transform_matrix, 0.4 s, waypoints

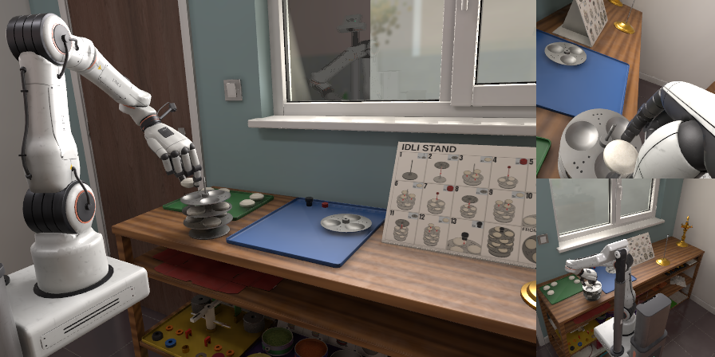R 491 33 996, 21 -4 -98, -20 -98 -1, 27, tips 21 33 176, 22 100 178, 9 62 94, -14 59 84, -30 58 76. Base. Camera -398 -873 1312, 80 55 -25, 55 -83 -6
matrix: 0.957 -0.196 0.214 0.491 -0.193 -0.980 -0.037 0.033 0.217 -0.006 -0.976 0.996; gripper: 0.027; thumb: 0.021 0.033 0.176; index: 0.022 0.100 0.178; middle: 0.009 0.062 0.094; ring: -0.014 0.059 0.084; little: -0.030 0.058 0.076
base: 0.000 0.000 0.000

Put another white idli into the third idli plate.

matrix: 0.958 -0.190 0.214 0.491 -0.186 -0.982 -0.038 0.033 0.217 -0.004 -0.976 0.983; gripper: 0.012; thumb: 0.022 0.038 0.176; index: 0.022 0.096 0.177; little: -0.031 0.058 0.076
base: 0.000 0.000 -0.001
